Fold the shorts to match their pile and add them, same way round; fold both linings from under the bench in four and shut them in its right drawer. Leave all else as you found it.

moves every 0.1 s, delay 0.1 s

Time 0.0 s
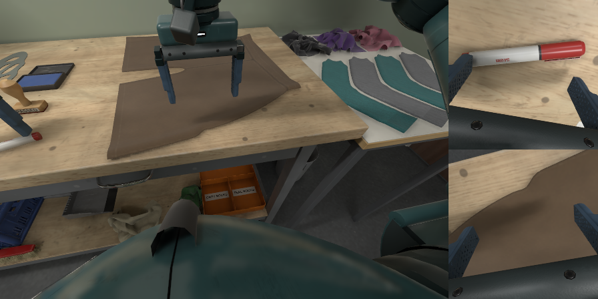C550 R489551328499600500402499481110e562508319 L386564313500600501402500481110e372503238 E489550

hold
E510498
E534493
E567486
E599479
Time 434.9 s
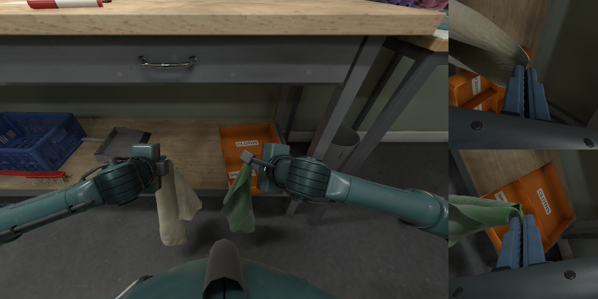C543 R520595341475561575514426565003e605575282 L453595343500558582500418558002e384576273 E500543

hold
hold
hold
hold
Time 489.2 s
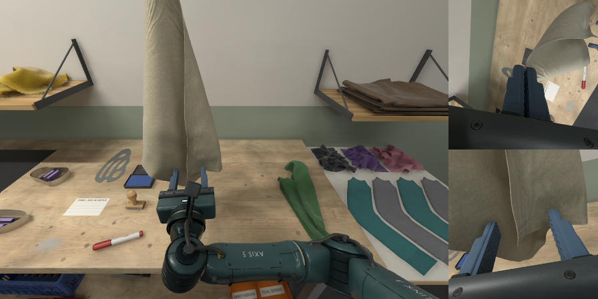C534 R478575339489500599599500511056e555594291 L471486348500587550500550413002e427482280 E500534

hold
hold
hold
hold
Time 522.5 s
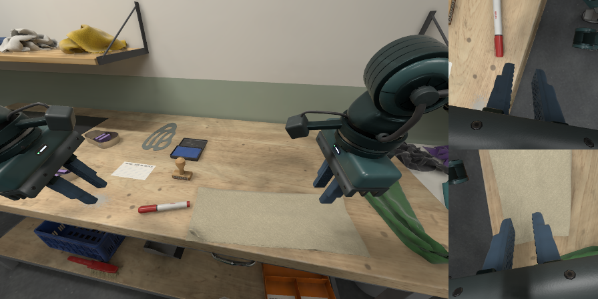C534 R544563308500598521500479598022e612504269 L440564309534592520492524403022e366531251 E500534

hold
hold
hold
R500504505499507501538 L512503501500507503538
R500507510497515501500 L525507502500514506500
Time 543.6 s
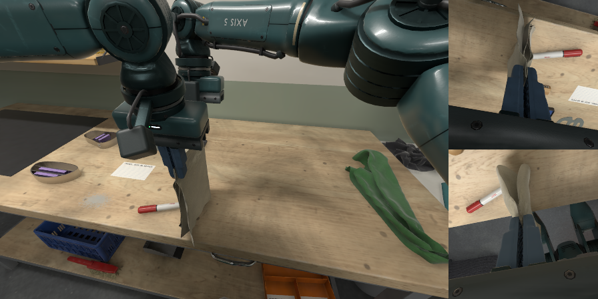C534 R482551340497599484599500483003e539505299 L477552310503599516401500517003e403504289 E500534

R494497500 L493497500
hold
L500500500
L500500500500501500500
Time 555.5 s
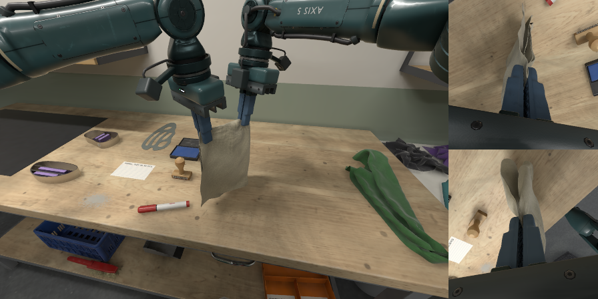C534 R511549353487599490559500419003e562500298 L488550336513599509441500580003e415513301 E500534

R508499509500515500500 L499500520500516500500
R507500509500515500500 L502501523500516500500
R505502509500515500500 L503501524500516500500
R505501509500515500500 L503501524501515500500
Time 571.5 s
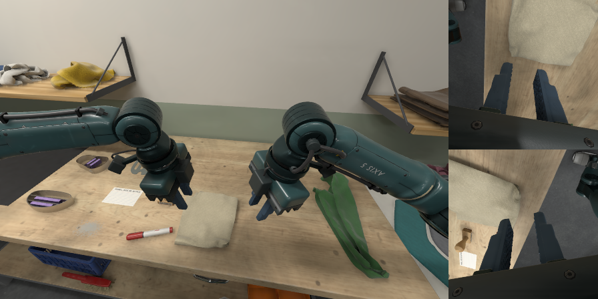C534 R517583314479597511533518407026e595562297 L476584322519597514517483597026e394532294 E500534

B497465487
B496464486
B496463485
B496463485
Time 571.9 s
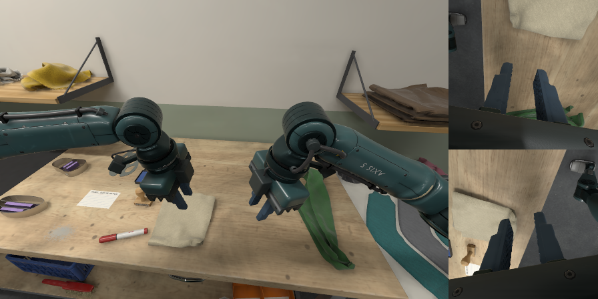C534 R517583314479597511533518407026e595562297 L476584322519597514517483597026e394532294 E500534

B496463486
B496463486
B496465486
B497467487
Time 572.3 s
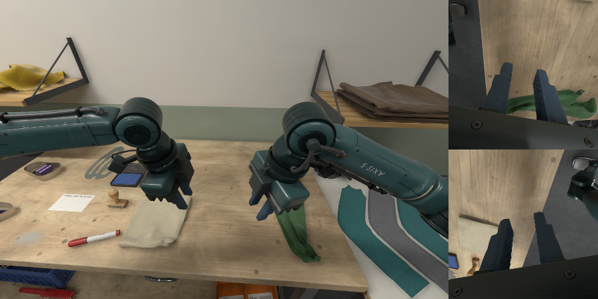C534 R517583314479597511533518407026e595562297 L476584322519597514517483597026e394532294 E500534

B497470488
B497473489
B498476491
B498480492
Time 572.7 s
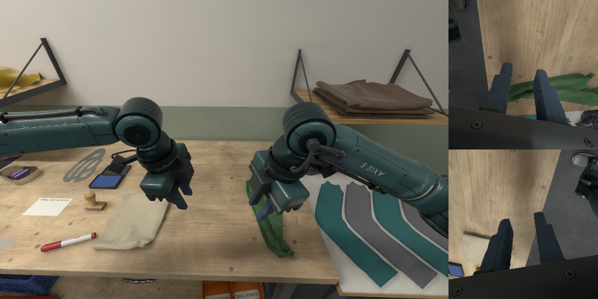C534 R517583314479597511533518407026e595562297 L476584322519597514517483597026e394532294 E500534

B498484494
B499488495
B500492497
hold
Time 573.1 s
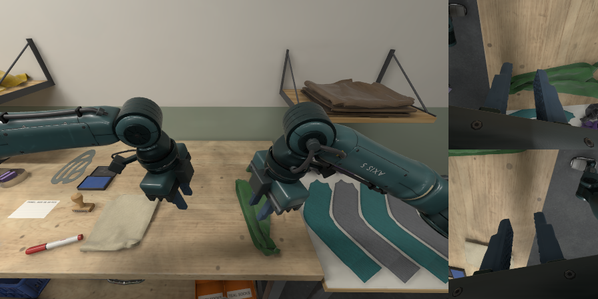C534 R517583314479597511533518407026e594562297 L476584322519597514517483597026e393532294 E500534

hold
hold
hold
hold
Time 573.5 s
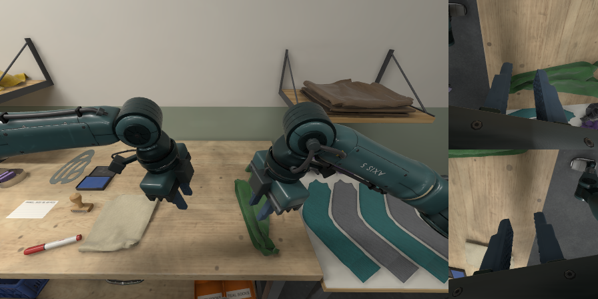C534 R517583314479597511533518407026e595562297 L476584322519597514517483597026e394532294 E500534

B500500501
B503500510
B507500527
B512501544
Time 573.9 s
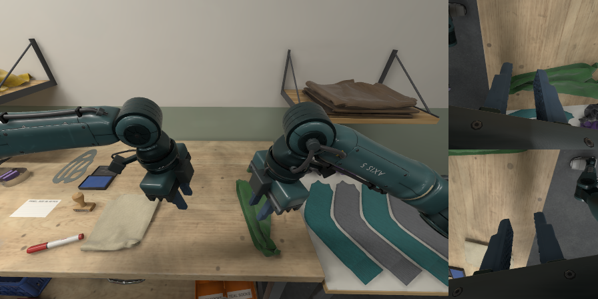C534 R517583314479597511533518407026e595562297 L476584322519597514517483597026e393532295 E500534

B515501556
B517502560
B516501558
B513501549
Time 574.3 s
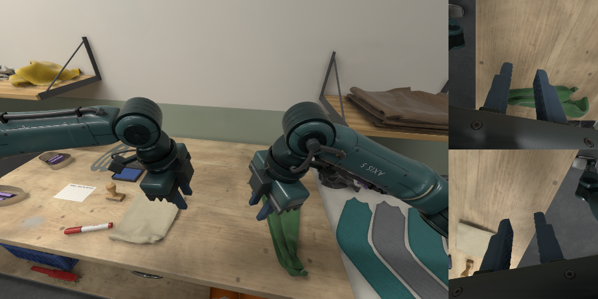C534 R517583314479597511533518407026e595562297 L476584322519597514517483597026e394532294 E500534

B508501534
B504501515
hold
hold
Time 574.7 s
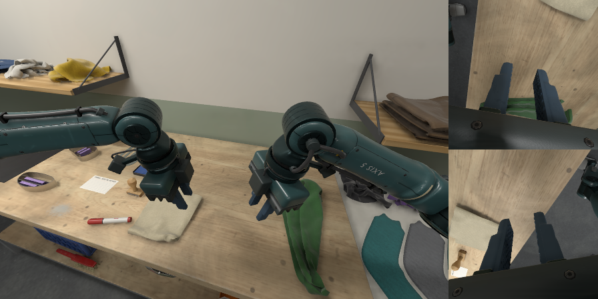C534 R517583314480597511533518407026e595562297 L476584322519597514517483597026e394532294 E500534

hold
hold
hold
hold
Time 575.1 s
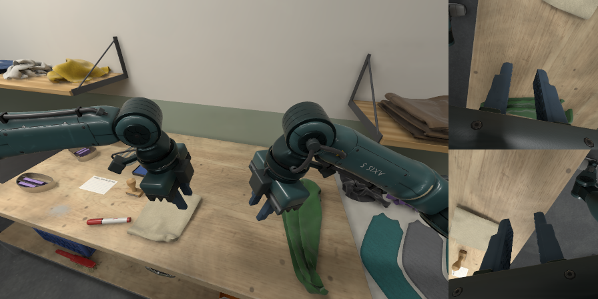C534 R517583314479597511533518407026e595562297 L476584322519597514517483597026e394532294 E500534

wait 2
R500500500500499500500
R500501501500498500500
R500501502500496499500
R499502503500494499500
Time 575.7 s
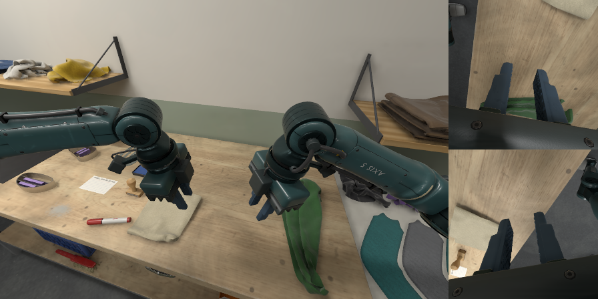C534 R517583315479597511535518408026e595562297 L476584322519597514517483597026e394532294 E500534

R499503503501493499500
R499503504501491499500
R500504505501489499500
R499504506500487498500
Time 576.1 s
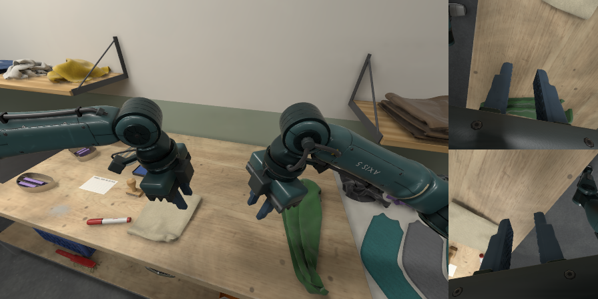C534 R517584316480597509547518413026e594562297 L476584322519597514517483597026e394532294 E500534

R499505507501486498500e499496502
R499505507501485498500e499495502
R500506508501483499500e499497501
R500507509501482499500e499498501
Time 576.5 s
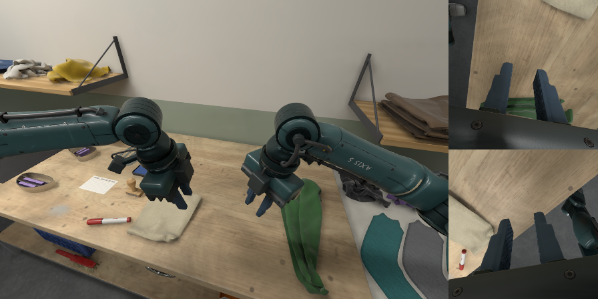C534 R516587319481598505565517426026e594561298 L476584322519597514517483597026e394532294 E500534

R500508510501481499500e498496502
R500508510502479499500
R501508511502478499500
R501509511502477499500
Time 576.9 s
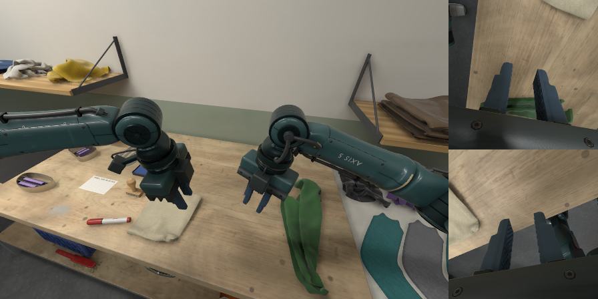C534 R517590324482598502585517449026e593560299 L476584322519597514517483597026e394532294 E500534

R502510512502476499500e498496502
R503510513502475499500e497494503
R503510514502474500500e499495502
R503511514502474500500e498497502
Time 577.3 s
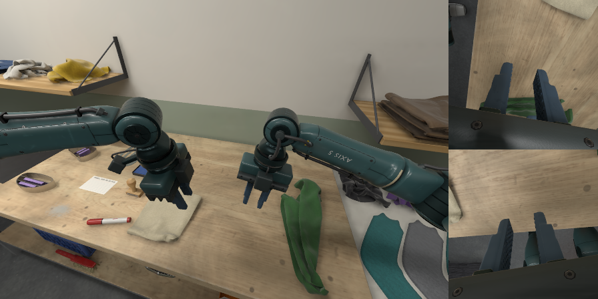C534 R517594329483599497597516484026e592559300 L476584322519597514517483597026e394532294 E500534

R505511515503474500500e497497502
R506511515503472500500e497498502
R506512515503472500500e498496502
R507512516503472501500e498496502
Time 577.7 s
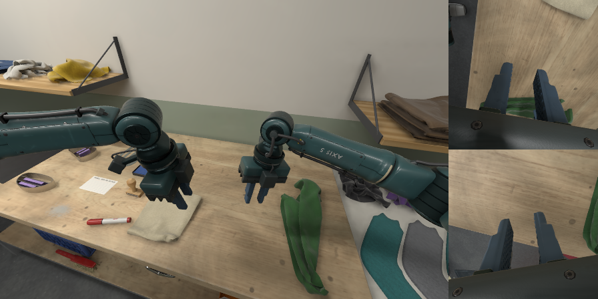C534 R520599335485599494596516524026e590557301 L476584322519597514517483597026e394532294 E500534

R508512516503472501500e498496502
R509512516503472501500e498496502
R510511516503471501500e499496501
R511511516503471501500e497497502
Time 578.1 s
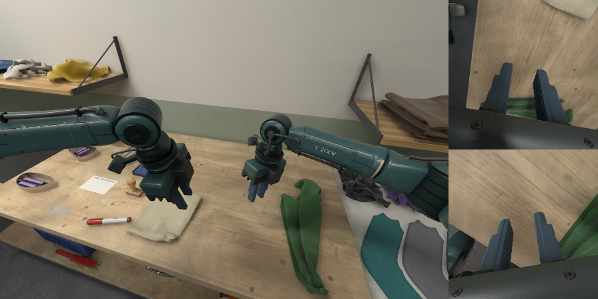C534 R523604342486599492580515558026e590556302 L476584322519597514517483597026e394532294 E500534

R512511517503472501500e498497501
R513511517504473501500e498496502
R514510516504473501500e498496502
R514510515503473500500e498496501
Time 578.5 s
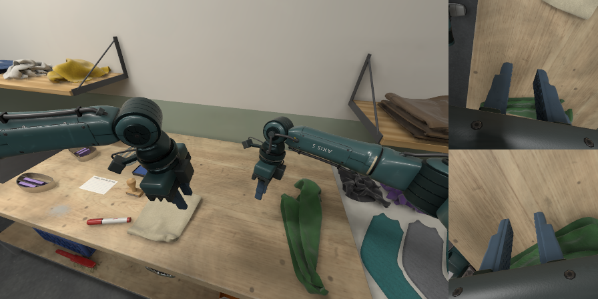C534 R529609350489599492544512589026e588554302 L476584322519597514517483597026e394532294 E500534

R515509516503473500500e497495502
R515508516504474500500e498498501
R516507515504475500500e499497501
R516507514503476500500e499495501
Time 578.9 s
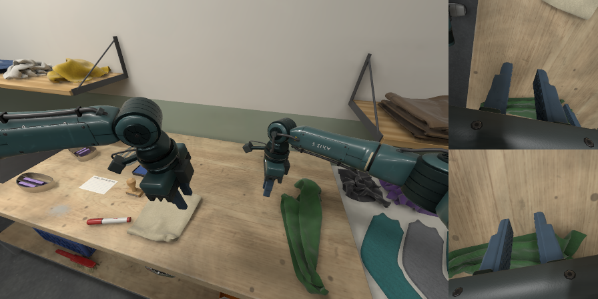C534 R535613356491599493507508599026e587553303 L476584322519597514517483597026e394532294 E500534

R516506514503477500500e498496502
R516505514503478500500e498498501
R516505513503479499500e498498501
R515504512503479499500e498496502
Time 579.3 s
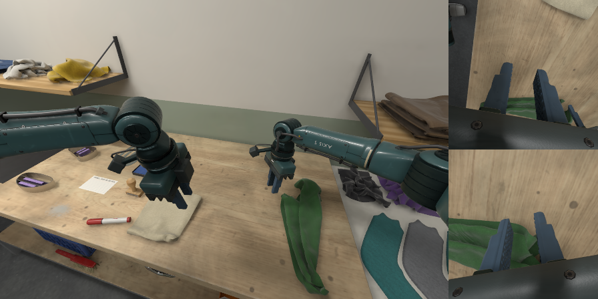C534 R542616362494600495473503596026e586552304 L476584322519597514517483597026e394532294 E500534

R514503511502481499500
R514502510502482499500
R514502510502483499500
R513502509502485499500e499496500
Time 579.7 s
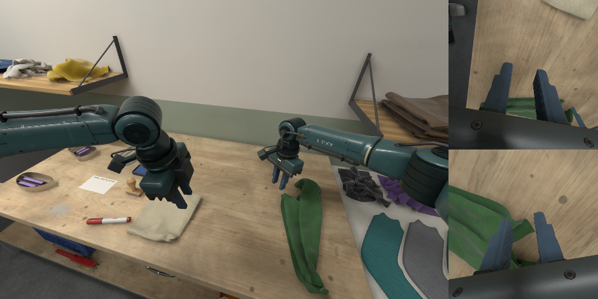C534 R548616366496600496449501586026e586550304 L476583322519597514517483597026e394532294 E500534

R511502508502487499500
R510500507502488499500
R509501506501490499500
R509500505501492499500
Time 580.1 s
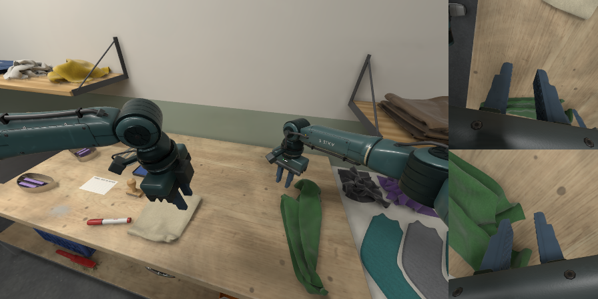C534 R553618370498600499431500573026e585550304 L476584322519597514517483597026e394532294 E500534

R507500504501493499500
R506500503501494499500
R503500503500496499500
R502500502500498499500
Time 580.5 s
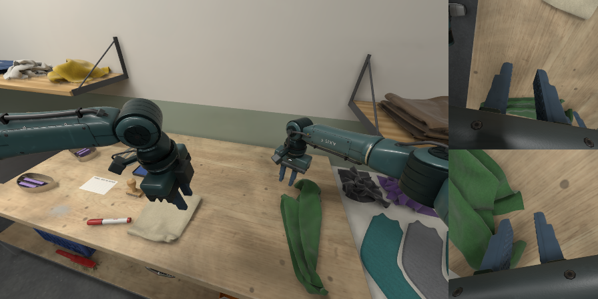C534 R556618372500600500424500565026e585550305 L476584322519597514517483597026e394532294 E500534

hold
hold
hold
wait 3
R500499499
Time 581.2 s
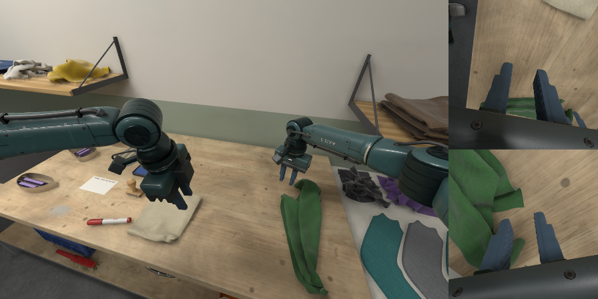C534 R556618372500600500424500565026e585550305 L476584322519597514517483597026e394532294 E500534

hold
R500500500
hold
R500504499500500500503
R502513497500502501500
